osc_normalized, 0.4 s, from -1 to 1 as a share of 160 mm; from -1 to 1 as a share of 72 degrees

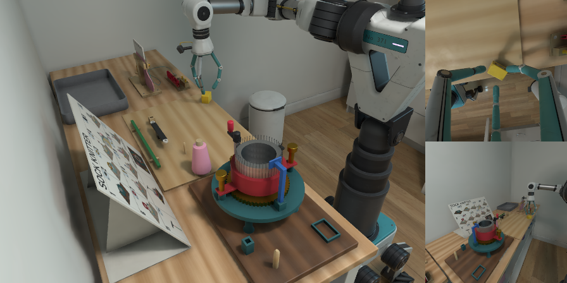R 291 -569 70, -1 0 -100, -72 -69 1, 51, tips 0 -32 200, 28 16 200, -27 16 200. Base. Camera 863 452 648, -41 -70 -58, -85 53 -5

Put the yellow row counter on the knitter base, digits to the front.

[0.000, 0.000, 0.000, 0.000, 0.000, 0.000, 0.41, 0.000, 0.000, 0.000, 0.000, 0.000, 0.000, 0.000, 0.000, 0.000, 0.000, 0.000, 0.000]
